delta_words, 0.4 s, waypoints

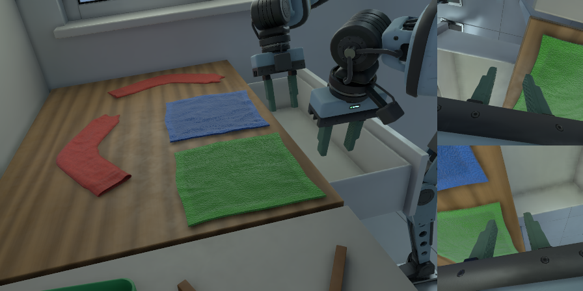R 115 351 752, 7 94 -35, 98 0 21, 42. L 181 353 557, -5 98 21, -98 -1 -20, 42. Base. Camera 1225, -5 51 86, 99 10 0

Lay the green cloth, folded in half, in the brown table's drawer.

R right 5 down 2 near 20 tipaway 0 L left 19 up 4 near 36 tipnear 1 tipright 1 B500500500
